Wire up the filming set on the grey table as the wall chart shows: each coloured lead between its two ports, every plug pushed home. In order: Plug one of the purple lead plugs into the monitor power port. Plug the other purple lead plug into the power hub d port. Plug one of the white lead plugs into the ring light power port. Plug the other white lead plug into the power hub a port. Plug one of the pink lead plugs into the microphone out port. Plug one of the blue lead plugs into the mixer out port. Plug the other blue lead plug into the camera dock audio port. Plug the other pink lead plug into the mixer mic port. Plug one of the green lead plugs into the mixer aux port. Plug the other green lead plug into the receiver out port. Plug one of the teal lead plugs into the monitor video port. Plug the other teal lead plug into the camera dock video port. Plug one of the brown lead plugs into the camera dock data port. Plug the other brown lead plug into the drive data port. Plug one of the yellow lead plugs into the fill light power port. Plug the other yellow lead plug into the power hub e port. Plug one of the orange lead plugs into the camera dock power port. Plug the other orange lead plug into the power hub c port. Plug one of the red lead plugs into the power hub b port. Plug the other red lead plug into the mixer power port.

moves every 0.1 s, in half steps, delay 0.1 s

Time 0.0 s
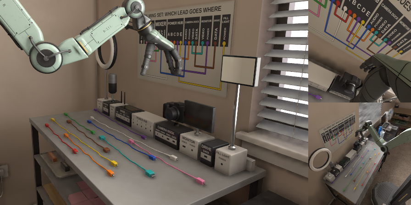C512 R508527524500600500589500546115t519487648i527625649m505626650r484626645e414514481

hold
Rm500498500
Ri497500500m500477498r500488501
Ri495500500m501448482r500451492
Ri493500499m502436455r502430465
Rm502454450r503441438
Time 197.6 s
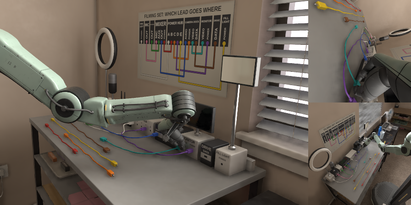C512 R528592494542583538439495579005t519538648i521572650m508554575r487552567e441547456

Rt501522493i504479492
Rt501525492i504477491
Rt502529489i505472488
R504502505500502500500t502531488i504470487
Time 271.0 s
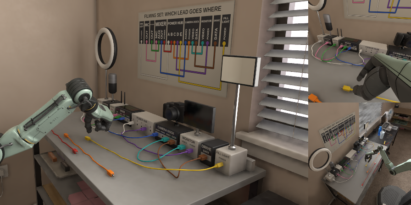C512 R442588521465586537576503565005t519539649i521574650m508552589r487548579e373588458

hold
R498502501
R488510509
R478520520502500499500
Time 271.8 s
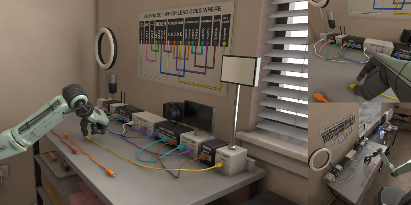C512 R436594526464585538576503565005t519539649i521574650m508552589r487548579e367590458

R496522501
R498516501
R498508501
hold
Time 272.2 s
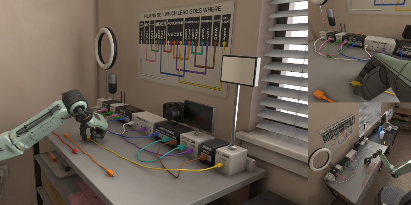C512 R435599526464585538576503565005t519539649i521574650m508552589r487548579e364591457

R500502500
hold
Rt500502500i500498500
Rt500505500i501495500
Ri501494500
Rt500506500i501494500
Rt500504499i500497499
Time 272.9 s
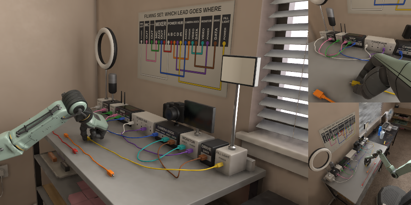C512 R435599526464585538576503565001t520541649i522571651m508552589r487548579e364591457

Rt500509497i501492497m500500498r500501498
Rt501514495i502487495m501500496r500500496
Rt501515495i502486495
Ri502485495m500500496r500500497
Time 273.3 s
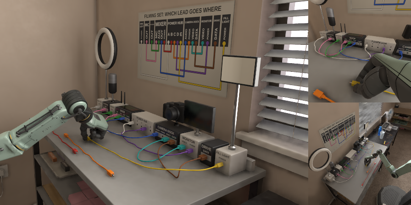C512 R435599526464585538576503565000t520542649i522569650m508552587r487549577e364591457

Rm500500496r500500497
Rt501515495m500500496r500500497
Rm500500496r500501497
Rm500500496r500501497
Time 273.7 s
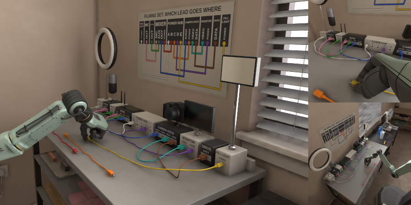C512 R435599526464585538576503565000t520542649i521569650m508552582r487548573e364591457

R500498500
R500486500m500500497r500501497
R503470501500502500500t501510497i502490497m500501497
R511460500500510500500t500507498i501493498r500501498
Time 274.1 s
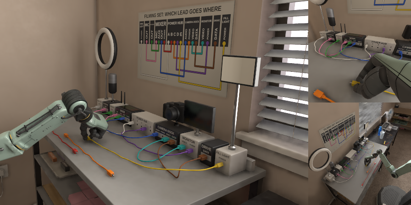C512 R435598526464585538576503565000t520543649i521569650m508553578r487550570e364591457

R520456501500518500500m500501500r500501499
R526458500502526499500t500507498r500501500
R529462502502532499500t501508498i502491497
R530472501500534500500t501510497i502490496
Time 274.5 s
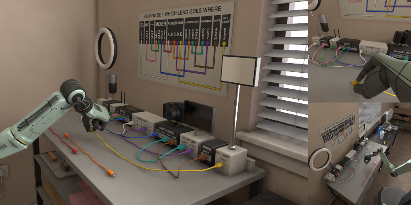C512 R441587526471585544586503552000t519542649i521570651m508554577r487551568e367590459

R532482500499536498500t501511497i502488496m500500499
R535490501499536498500t501513496i501487496r500500499
R535494501500536500500t502514496i502486496
R535496501500536500500t502515495i503486495
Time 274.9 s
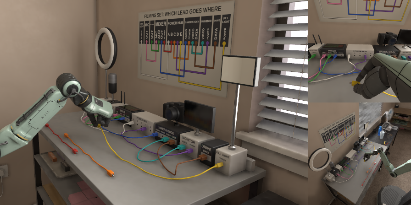C512 R448584527482585550595502530000t519542649i522569650m508554576r487551568e367590461

R534498504501536497500
R531502503499536498500i502486495
R531502503499536498500
R531502503499536498500
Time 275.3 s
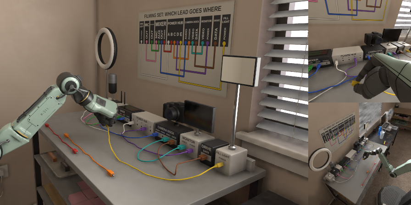C512 R456583527497585553600502503000t520543649i523569650m508554576r487551567e366589463

R532502505499536498500
R530502505499536498500
R530502505499536498500
R532502505499536498500
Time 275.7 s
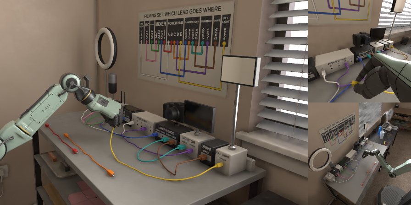C512 R465584528514585551596502471000t519543648i522569650m508554576r487551567e367588468

R534502504499536498500
R535502506499536498500
R535504506498538501500
R535506508498538501500
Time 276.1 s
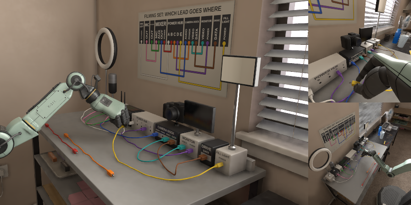C512 R472584528527584546586501449000t519543648i522569650m508554576r487551567e370586473

R537508511499536498500
R539510512499536498500
R538512515497534499500
R538518519498532501500
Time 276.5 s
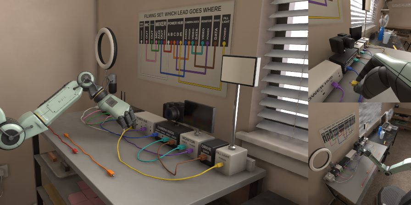C512 R481586530539585537568501427000t519543648i522569650m508554576r487551567e376581481

R537522522500528500500
R532522522499518498500
R526520518499508498500
R514512509500504500500
